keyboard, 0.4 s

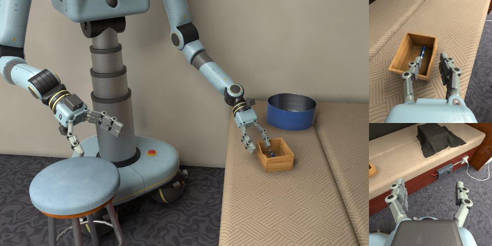R -216 453 804, 71 51 -49, -59 5 -81, 104. L 248 641 1087, 32 54 -78, -95 13 -30, 44. Camera 693, -1 45 89, 100 2 0

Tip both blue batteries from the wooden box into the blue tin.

L> d1 f11 s10 x13
